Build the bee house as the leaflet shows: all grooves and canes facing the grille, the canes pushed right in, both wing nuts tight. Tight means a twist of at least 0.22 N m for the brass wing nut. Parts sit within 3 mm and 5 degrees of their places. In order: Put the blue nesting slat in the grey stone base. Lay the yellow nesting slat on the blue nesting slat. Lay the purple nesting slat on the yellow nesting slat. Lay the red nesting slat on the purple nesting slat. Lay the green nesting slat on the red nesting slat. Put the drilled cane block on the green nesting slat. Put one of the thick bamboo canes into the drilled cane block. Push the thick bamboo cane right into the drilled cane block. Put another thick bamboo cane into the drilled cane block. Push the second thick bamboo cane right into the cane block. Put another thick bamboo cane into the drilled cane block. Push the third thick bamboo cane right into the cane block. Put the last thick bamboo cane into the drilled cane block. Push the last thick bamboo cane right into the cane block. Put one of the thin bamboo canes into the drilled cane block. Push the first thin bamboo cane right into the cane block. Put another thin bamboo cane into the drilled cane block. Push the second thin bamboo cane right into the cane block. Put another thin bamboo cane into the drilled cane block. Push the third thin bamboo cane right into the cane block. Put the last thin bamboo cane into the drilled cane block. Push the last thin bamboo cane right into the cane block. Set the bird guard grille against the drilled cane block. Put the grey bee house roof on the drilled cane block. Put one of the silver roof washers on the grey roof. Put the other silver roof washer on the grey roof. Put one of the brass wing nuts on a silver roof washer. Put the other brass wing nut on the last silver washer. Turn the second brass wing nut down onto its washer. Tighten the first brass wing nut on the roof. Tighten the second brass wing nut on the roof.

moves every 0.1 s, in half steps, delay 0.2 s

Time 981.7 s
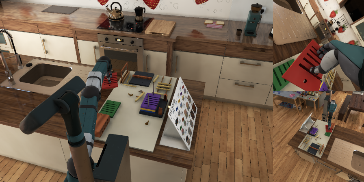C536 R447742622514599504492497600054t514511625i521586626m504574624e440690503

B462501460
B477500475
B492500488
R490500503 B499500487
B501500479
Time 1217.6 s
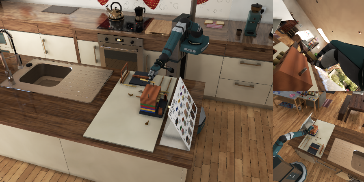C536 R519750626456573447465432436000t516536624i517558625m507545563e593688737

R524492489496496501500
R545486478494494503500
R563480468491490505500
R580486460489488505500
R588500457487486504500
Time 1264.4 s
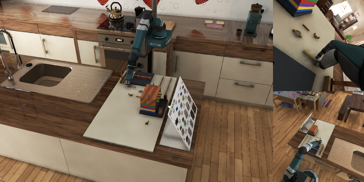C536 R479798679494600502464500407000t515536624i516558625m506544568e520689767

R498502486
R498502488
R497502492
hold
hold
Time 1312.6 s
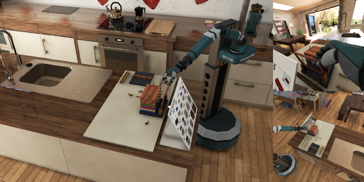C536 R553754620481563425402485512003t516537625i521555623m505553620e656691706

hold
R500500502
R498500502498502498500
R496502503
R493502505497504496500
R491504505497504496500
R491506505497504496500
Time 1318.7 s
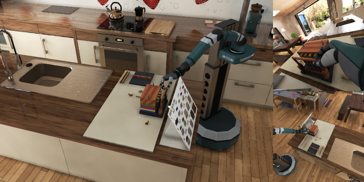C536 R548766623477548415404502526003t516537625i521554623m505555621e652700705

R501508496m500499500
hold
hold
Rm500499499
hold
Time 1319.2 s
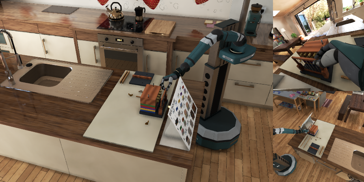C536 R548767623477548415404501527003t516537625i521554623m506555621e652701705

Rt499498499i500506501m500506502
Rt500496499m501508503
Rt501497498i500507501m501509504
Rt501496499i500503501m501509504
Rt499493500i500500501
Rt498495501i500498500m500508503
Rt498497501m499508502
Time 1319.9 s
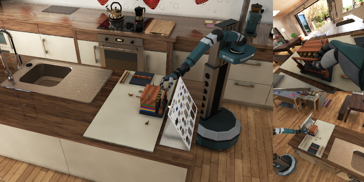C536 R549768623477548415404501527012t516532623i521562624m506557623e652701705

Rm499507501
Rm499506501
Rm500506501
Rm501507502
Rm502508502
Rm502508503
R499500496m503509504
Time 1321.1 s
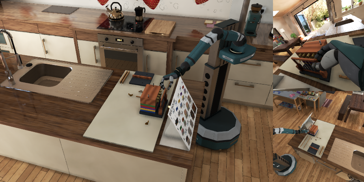C536 R549766626476547415404502528019t514528625i521560624m507564625e652698706

R528454550500504500500t500502500i500497500m498494500
R523460541i500496500
R515474526502502500500m499495500
R507488511
Rt499501500i500500501
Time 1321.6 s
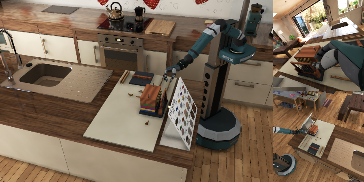C536 R555757638474547416405502531015t514529625i521557624m504561625e658684712

hold
Ri500501501
hold
Rt500496501i500508502m500497498
Rt500483502i498523503m501487485
Rt501469501i497538501m502483466
Rt502465498i496539497m501491458
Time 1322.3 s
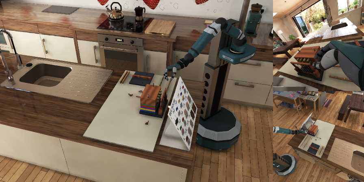C536 R555755639473548416405501531013t513529625i521559626m504557624e659682713

Rt502474496i496525495m501500467
hold
hold
Ri499503499
Rt500503501i499497501
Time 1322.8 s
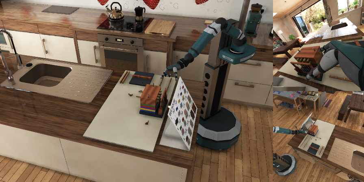C536 R555755639473548416405501531068t515490624i516603625m506543575e659682713

R504502503499502496500t500516501i500487501
R507502505497504490500i500488501
R514504514497508477500t500512500i500489500
R523506521497512465500t500511500i500490500
R528508528496516457500t500514500i500489500
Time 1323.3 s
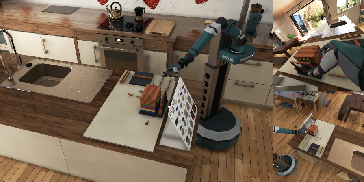C536 R556756640475548416406507533050t516503625i515592626m506543574e659681713

R532508531496520453500t500513500i500490500
R534510531498522451500t500510500i500489500
R534510531500524452500t500509500i500488500
R534510533500526452500t500499500i500497500
R534510533502528454500t501508498i501490498m500500499
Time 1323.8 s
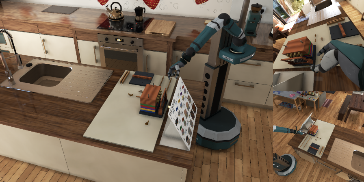C536 R565758647481554418424544547025t515519625i515575626m506543574e663674717

R534508531504530454500t500504500i500497500m500500501
R534508531506530454500m500500501
R534510531510532457500t500504499i500495499m500501500
R532510531510532457500t499500500i499500500m500501500
R532510529514534459500
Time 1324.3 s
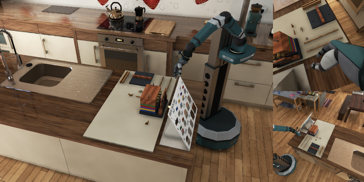C536 R575761656483564425464567565015t516526624i516568626m506543574e666672718

R534510529516534460500
R534510529517536462500
R534510529519536462500
R532510529523534465500
R533510527525534465500
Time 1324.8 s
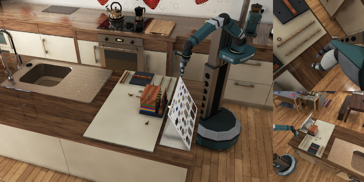C536 R584764665486578439512562577015t515526624i515568626m506544574e663674717

R533510527527536467500
R533510527528536470500
R533512527530534470500
R533512527534532470500
R531512524534530474500
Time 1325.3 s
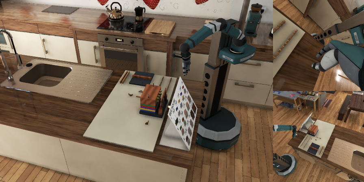C536 R593767673496593463553534578015t515526624i515568626m506544574e658683713

R527512522531526478500
R522510517526518483500
R515508510518512488500
R507504505509506493500
hold
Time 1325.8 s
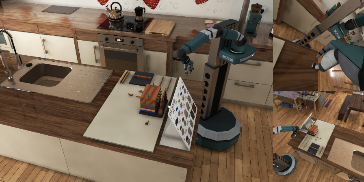C536 R601770680509599489574501567015t515526624i515568626m506544574e652695709

hold
R500500500500500500500
B499500505
B496500516
B492500531
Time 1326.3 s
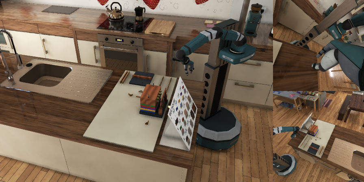C536 R602770680511599492575497566015t515526624i515568626m506544574e651697708

B488500544
R502500498 B484499556
B482499565
B481499571
B480499574
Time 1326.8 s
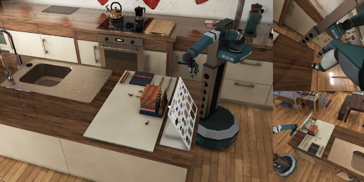C536 R610770671512599493566497575015t515526624i515568626m506544574e655697705

B480499575
B481499571
B482499565
B484499556
B488499544
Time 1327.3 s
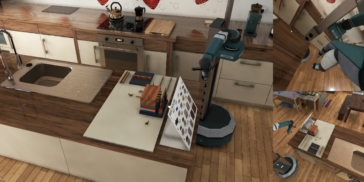C536 R633770655513599497541497591015t515526624i515568626m506544574e665697701

B492500531
R500500500 B495500517
R498500502 B497500505
B493500500
B486500498
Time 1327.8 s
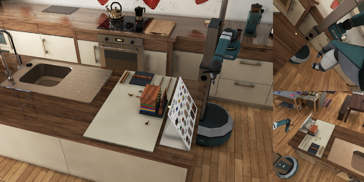C536 R643770650514599498529498596015t515526624i515568626m506544574e671697699

B478500499
B471500499
B464500500
B457500500
B451500500
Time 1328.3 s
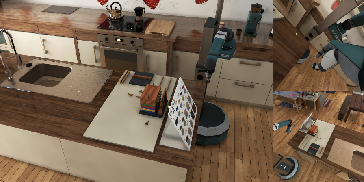C536 R633770654514599498530498595015t515526624i515568626m506544574e662697703

B446500500
B441500500
B437500500
B434500500
B431500500
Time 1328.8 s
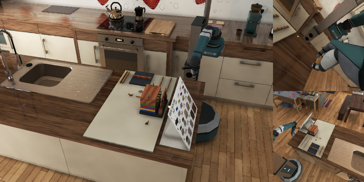C536 R607770666514599498530498595015t515526624i515568626m506544574e637697714

B429500500
B428500500
B427500500
B428500500
B430500500
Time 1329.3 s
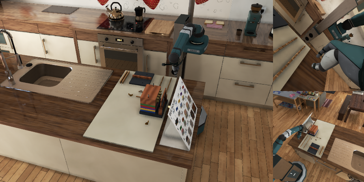C536 R575770679514599498530498595015t515526624i515568626m506544574e603697728

B431500500
B434500500
B438500500
B443500500
B447500500
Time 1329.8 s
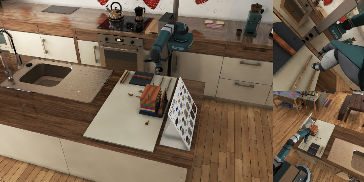C536 R541770694514599498530498595015t515526624i515568626m506544574e568697743

B452500500
B459500500
B466500500
B473500500
B480500500
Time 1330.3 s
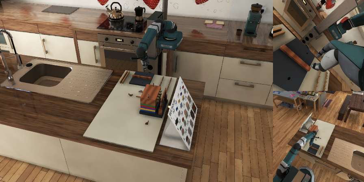C536 R515770705514599498530498595015t515526624i515568626m506544574e543697754

B487500500
hold
hold
hold
R500510500 B500500500
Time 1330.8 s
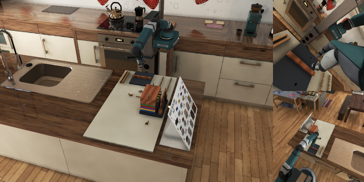C536 R507770708514599498530498595015t515526624i515568626m506544574e534697758

R498522500
R498542500
R498558498
R496568497
R496570497
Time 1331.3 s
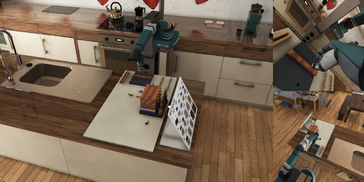C536 R507777708514599498530497595015t515526624i515568626m506544574e534699757

R498560498
R500544500
R500530500
R500522502
R498512500
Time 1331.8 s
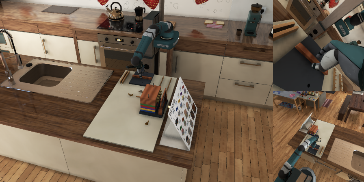C536 R506792707514599498530497595015t515526624i515568626m506544574e532708754

hold
hold
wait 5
Rt500505500i500494500
hold
Rt500505500i500493500
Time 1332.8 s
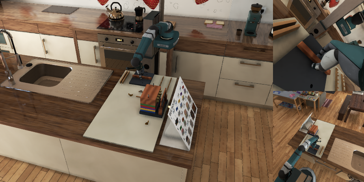C536 R506795707514599498530498595015t515526624i515568626m506544574e532710754

Rt500504500i500498499
Rt500504500
R500500500t500502499i501493498
Rt501509497i502485496m500499498
Rt502517494i504478493m500500497
Rt502520493i504478492m500500497
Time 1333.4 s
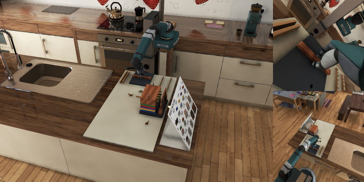C536 R506795708514599498530498595007t515531624i515563626m506544574e532710754

Rt502521493m500500497
Rm500500497
Rm500500497
Rm500500497
R500492500500500500500
R500480500m500500497
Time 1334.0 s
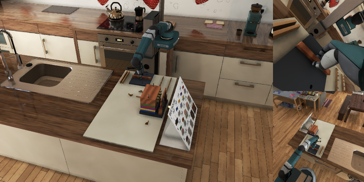C536 R506795708514599498530498595006t515532624i516561625m506544569e532710754

R500466500
R502454500m500500497
R504446503494498501500
R508440501486494502500
R514440502479488503500t503521492m500501499
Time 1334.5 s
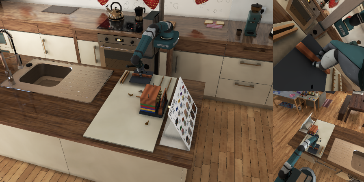C536 R506788708514599498530498595006t515532624i517561626m506544565e532706755

R518442502473484504500
R520444503471482504500
R520444503471482506500
R520448503471478504500
R522452503473474502500
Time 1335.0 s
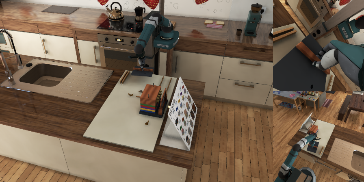C536 R509775707512598482521516597006t515532624i517561626m506545563e539684764

R522460501478472501500
R522466499482470500500
R523474497484468498500
R523480497488466498500
R521484497490466497500
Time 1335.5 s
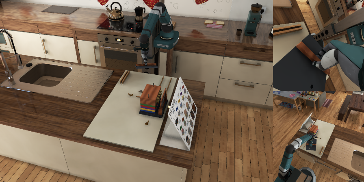C536 R515762707517590461495540591006t515532624i517561626m506545563e546668776

R521486497493466495500t504520493
R521488497493464495500
R523490497493464495500
R523490497495464495500
R523490497495464495500
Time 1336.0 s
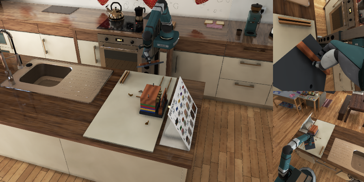C536 R522758705533586461469549581006t516532624i517561626m506545563e550664780

R521490495492464497500
R521490495492466497500
R521490495494466497500
R521490495494464497500
R521490495494464497500
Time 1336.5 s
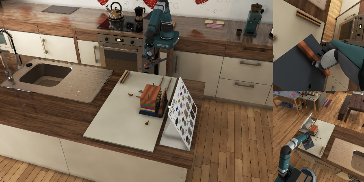C536 R529755704548582470446555564006t517532624i517561626m506545563e552662781

R521492497494464497500
R521492497496464497500
R521492495496464497500
R521492493496464497500
R521492495496464497500
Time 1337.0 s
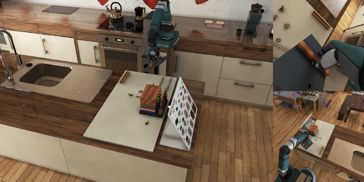C536 R535753704558580484430559540006t517532624i517561626m506545563e554661782

R521492495496464497500
R521492495496464497500
R521494495496464497500t501520493
R519494494496464497500
R519494494496464497500
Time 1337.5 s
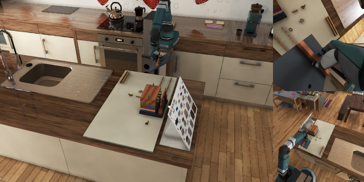C536 R542751702562578502422562512006t517532624i517561626m506545563e556661781

R521494495496464497500
R521494495498464498500
R521494495498464498500
R521494495498464498500
R521494493496464497500
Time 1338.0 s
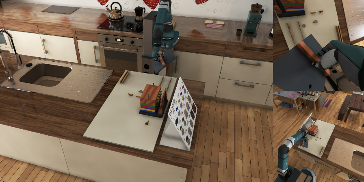C536 R547750702560578519423563486006t517532624i517561626m506545563e558661780

R521494495496464497500
R523494495498464498500
R523494495498464498500
R521494495496464497500
R521494495496464497500
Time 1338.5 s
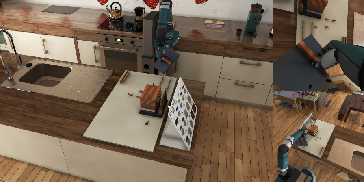C536 R553749701550577539435564458006t517532624i517561626m506545563e560662778

R523494495496464499500
R523494495496464499500
R523492497494464499500
R523492497492464499500
R525492497492466501500
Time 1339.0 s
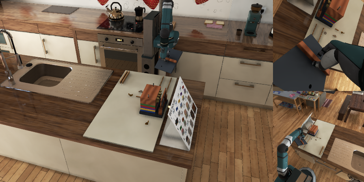C536 R559748700535578551454562437006t517532624i517561626m506545563e563663778

R525494497492466501500
R522494499490466501500
R522492499488466502500
R524492499488466502500
R526492500485468504500
